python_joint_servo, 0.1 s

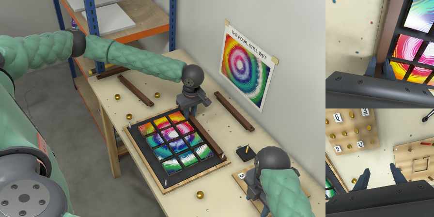R joints 72 60 -90 118 -106 80 63, 652 -289 113, 0 0 -100, -6 -100 0, 57. L joints 55 43 -73 101 64 -87 -38, 745 193 29, 0 0 -100, -100 6 0, 21. Torso joints 782. Base. Camera 144 -590 1029, 37 61 -70, 85 -52 -1
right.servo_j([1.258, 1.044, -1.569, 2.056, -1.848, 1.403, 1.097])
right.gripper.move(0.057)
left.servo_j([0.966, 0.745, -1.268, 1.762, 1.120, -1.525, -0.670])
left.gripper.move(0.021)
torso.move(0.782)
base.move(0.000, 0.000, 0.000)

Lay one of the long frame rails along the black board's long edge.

right.servo_j([1.258, 1.043, -1.569, 2.054, -1.848, 1.403, 1.096])
left.servo_j([0.965, 0.742, -1.269, 1.755, 1.119, -1.524, -0.673])
left.gripper.move(0.036)
